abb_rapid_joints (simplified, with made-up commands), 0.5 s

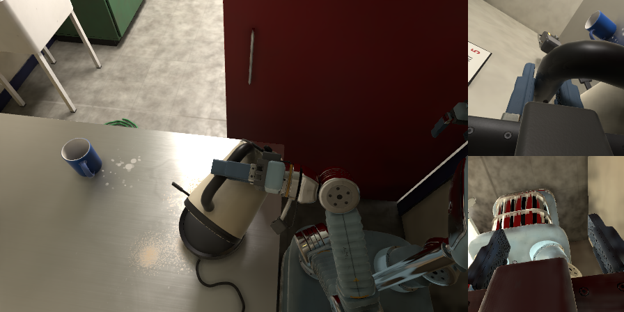R joints -51 9 -34 75 -14 103 14, 424 -202 897, 0 0 -100, 0 -100 0, 94. L joints 25 -53 10 91 -78 68 -28, 24 507 1176, 8 100 -4, 36 -7 -93, 27. Torso joints 243. Camera -257 442 1666, 54 7 -84, 14 -99 0
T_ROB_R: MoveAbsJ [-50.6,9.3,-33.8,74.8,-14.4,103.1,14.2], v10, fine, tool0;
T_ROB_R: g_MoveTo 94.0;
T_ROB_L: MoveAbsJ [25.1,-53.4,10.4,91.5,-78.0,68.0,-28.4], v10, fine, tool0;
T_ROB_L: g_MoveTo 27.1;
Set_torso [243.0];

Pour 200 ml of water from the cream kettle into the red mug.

T_ROB_R: MoveAbsJ [-50.6,9.2,-33.8,74.9,-14.4,103.0,14.2], v10, fine, tool0;
T_ROB_L: MoveAbsJ [25.1,-53.3,10.5,91.2,-78.0,68.0,-28.6], v10, fine, tool0;
T_ROB_L: g_MoveTo 0.0;
